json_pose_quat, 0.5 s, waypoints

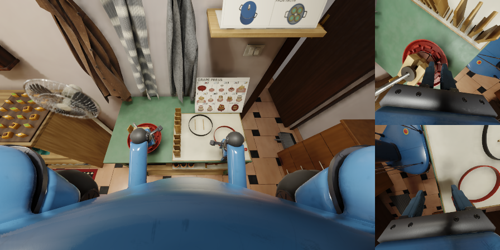R 321 -219 175, 0 0 -100, 100 -3 0, 67. L 405 220 203, 34 1 -94, -86 -40 -31, 19. Base. Head 0 61. Camera 96 -2 936, 49 0 -87, 0 -100 0
{"right": {"position": [0.321, -0.219, 0.175], "rotation": [0.001, -0.716, -0.698, -0.002], "gripper": 0.067}, "left": {"position": [0.405, 0.220, 0.203], "rotation": [0.097, -0.826, 0.537, -0.143], "gripper": 0.019}, "base": [0.000, 0.000, 0.000], "head": [0.001, 1.060]}

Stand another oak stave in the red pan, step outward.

{"right": {"position": [0.321, -0.219, 0.176]}, "left": {"position": [0.406, 0.221, 0.202], "rotation": [0.096, -0.826, 0.537, -0.142]}, "base": [-0.006, -0.090, 0.001]}
